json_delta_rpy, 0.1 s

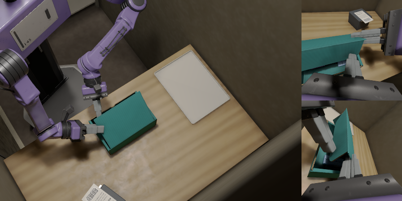R 529 -118 153, 60 69 -40, 66 -16 73, 5. L 480 -72 140, 58 -50 -64, -65 -76 0, 0. Base. Camera 889 -327 1527, -19 29 -94, 78 63 4

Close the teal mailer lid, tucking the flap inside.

{"right": {"position": {"x": -2.2, "y": 0.8, "z": -2.3}, "rotation": {"roll": -0.5, "pitch": -1.6, "yaw": -0.1}, "grip": 0.04}, "left": {"position": {"x": -2.4, "y": 1.0, "z": -3.4}}}
